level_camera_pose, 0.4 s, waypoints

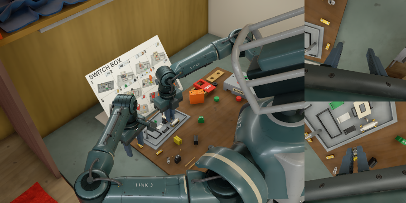R -28 849 891, 0 100 -1, 80 0 60, 10. L -159 814 715, -1 100 0, -59 0 -81, 53. Base. Camera 957, -8 64 76, 99 12 0
R493712473500600499580500560010 L460703429499600500441500419053 B500500500

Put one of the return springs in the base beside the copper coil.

R483715497500600500567500575008
